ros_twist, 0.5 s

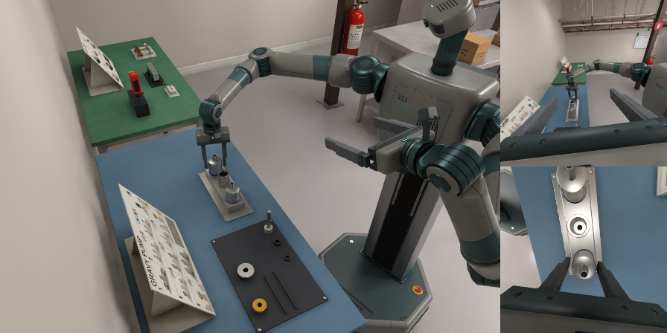R 530 -575 86, 0 0 -100, 86 -51 0, 66. L 547 37 577, -24 -92 -31, -97 22 9, 128. Base. Camera 1185 405 1076, -50 -57 -65, -75 66 -1

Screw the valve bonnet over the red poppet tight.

right_twist: {linear: {x: 0.001, y: -0.001, z: 0.000}, angular: {x: 0.01, y: 0.00, z: 2.06}}
right_gripper: {position: 0.066}
left_twist: {linear: {x: 0.000, y: 0.000, z: 0.000}, angular: {x: 0.00, y: 0.00, z: 0.00}}
left_gripper: {position: 0.128}
cmd_vel: {linear: {x: 0.000, y: 0.000}, angular: {z: 0.000}}
